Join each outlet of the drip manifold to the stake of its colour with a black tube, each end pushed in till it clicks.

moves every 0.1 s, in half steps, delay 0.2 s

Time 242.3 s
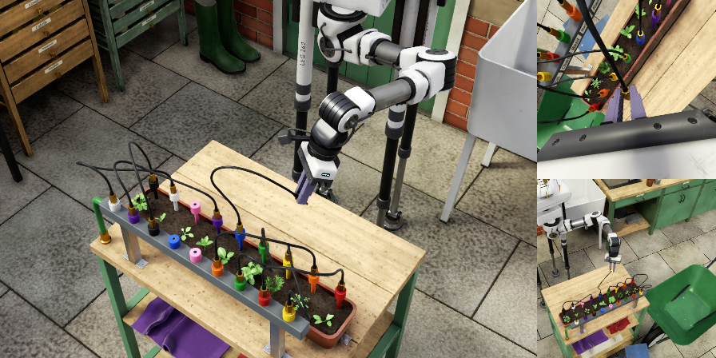C546 R508769502464592483474508596013e592738573

R374460482487476533500
R370480478487476533500
R365494474487478533500
R367500473487478533500
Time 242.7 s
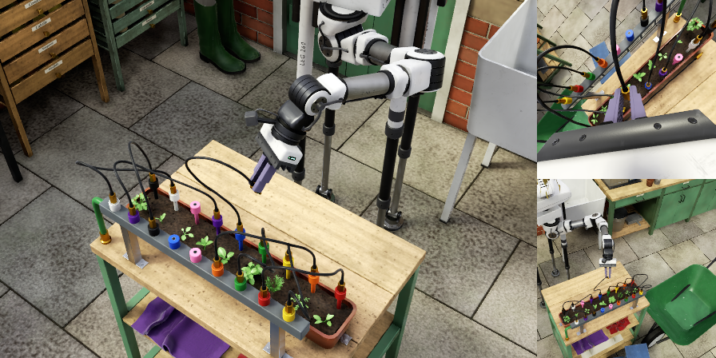C546 R483760499449580467457509590013e584736569

R371506473487476533500
R378516473486476531500
R396544472486478529500
R420572472488480528500
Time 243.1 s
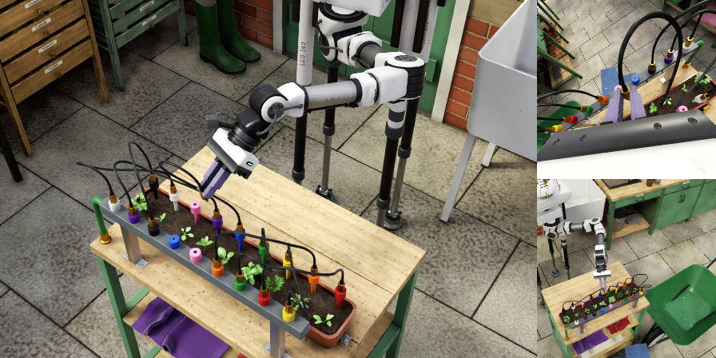C546 R457760493440564452441506581013e571737564

R444578479491482524500
R464564486492488518500
R482536492494494510500
R495516496
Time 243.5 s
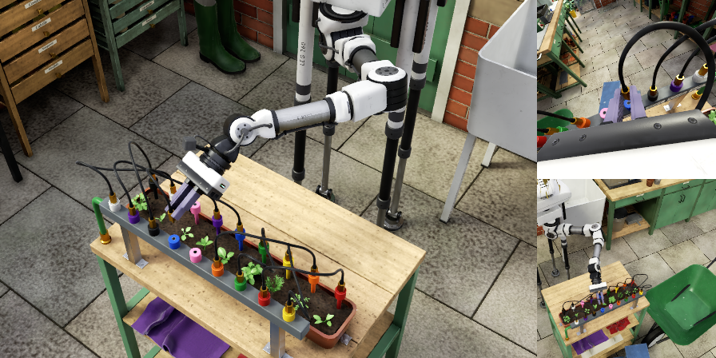C546 R443773489437550440431501573013e564744560

hold
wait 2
R500500500
hold
hold
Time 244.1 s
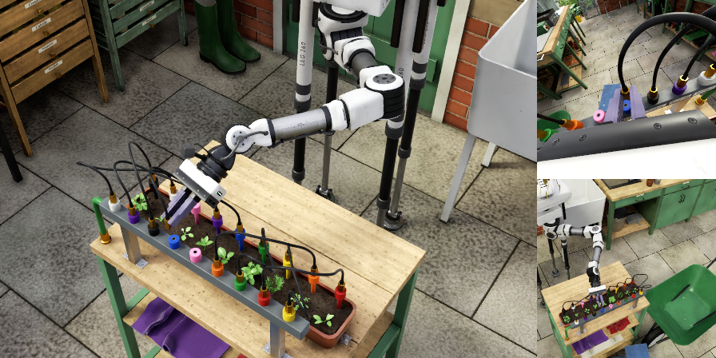C546 R443775489437548439431500572013e563746559

R512510497
R522520494
R518524492499498503500
R505520493
R494518494500500500500
R494512494
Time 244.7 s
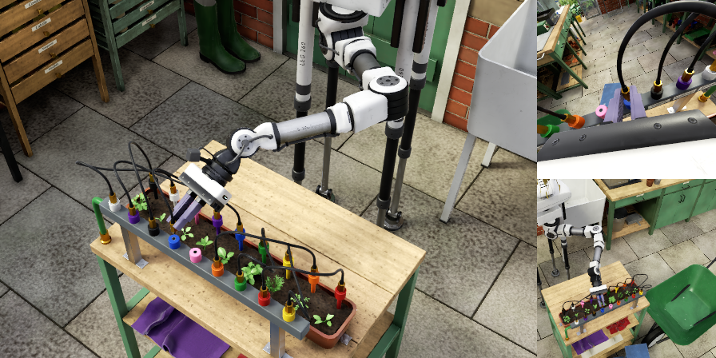C546 R446779487437547439430500572013e566749559

R497510495
R500510496
R499516498502500499500
R499522498502500496500
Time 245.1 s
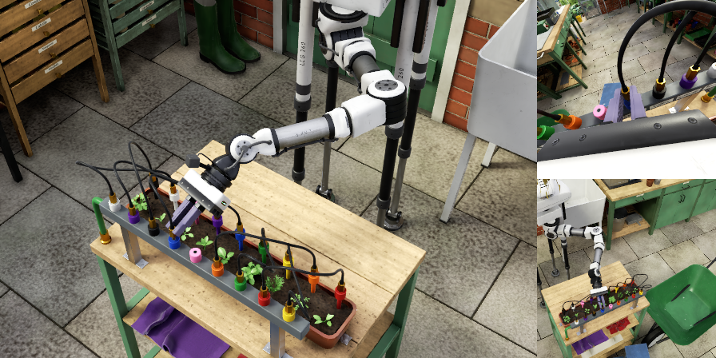C546 R445781487437548439431500572013e565750559

R499522498
hold
hold
R501524497505498497500
